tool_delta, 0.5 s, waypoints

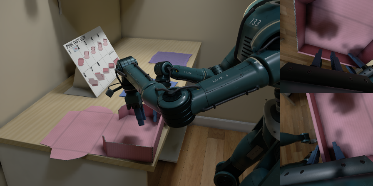R 75 609 993, -6 90 -43, -96 6 27, 40. L -4 541 882, 22 97 -6, 17 3 99, 28. Base. Camera 1441, -1 44 90, 100 2 0

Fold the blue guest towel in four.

R500500500 L518509491499502495502 B500500500
